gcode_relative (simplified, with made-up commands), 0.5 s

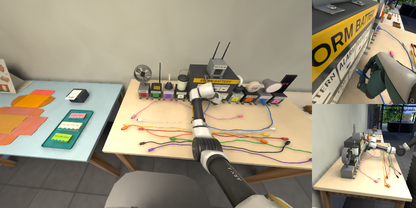R 656 -338 42, 42 2 -91, 5 -100 0, 1, tips 20 34 107, 19 55 109, 6 46 62, -11 44 55, -22 42 50. Base. Camera 96 3 582, 67 6 -74, 8 -100 -1

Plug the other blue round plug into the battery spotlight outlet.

G91 G1 X-2.2 Y-1.0 Z-9.7 A0.8 B1.2 C4.2 S0.0
